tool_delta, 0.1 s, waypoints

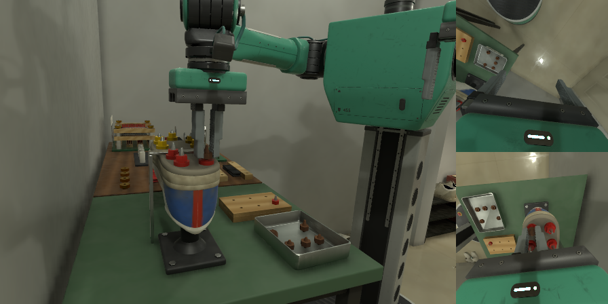R -31 93 442, 0 100 -1, -91 -1 -42, 15. L 348 -9 399, 0 100 0, 69 0 -72, 110. Camera 286, 1 21 98, 100 -4 0

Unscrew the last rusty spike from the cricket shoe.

R499500501500500466485 L500500500500499500500
